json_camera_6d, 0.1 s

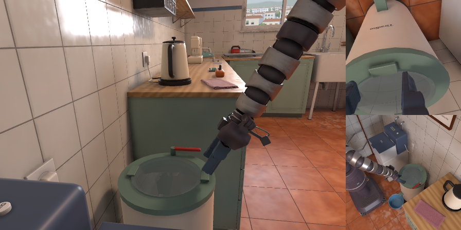R 114 173 702, -46 84 31, -16 26 -95, 80. Camera 1048, -3 -95 -31
{"arm": {"position": [0.114, 0.173, 0.702], "rotation": [0.875, 0.484, -0.019, -0.164, 0.259, -0.952], "gripper": 0.080}}

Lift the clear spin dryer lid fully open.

{"arm": {"position": [0.106, 0.187, 0.710], "rotation": [0.881, 0.473, -0.014, -0.155, 0.261, -0.953], "gripper": 0.075}}
